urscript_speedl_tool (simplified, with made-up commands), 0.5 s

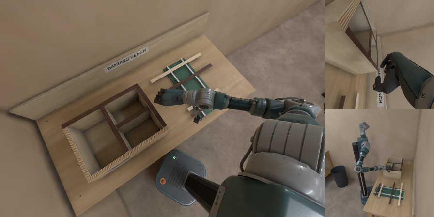R 22 668 286, -45 72 52, -89 -31 -33, 17, tips 17 24 106, 17 69 108, 7 44 74, -10 40 66, -21 39 60. Base. Camera 1645, 4 95 32, 100 -4 0

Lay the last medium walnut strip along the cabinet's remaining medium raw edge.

speedl(in_tool([-0.009, -0.168, -0.016, 0.34, -0.05, 0.60]), a=5)
rq_move(210)
set_thumb([0.000, 0.000, 0.000])
set_index([0.000, 0.000, 0.000])
set_middle([0.000, 0.000, 0.000])
set_ring([0.000, 0.000, 0.000])
set_little([0.000, 0.000, 0.000])
set_base([0.000, 0.000, 0.000])
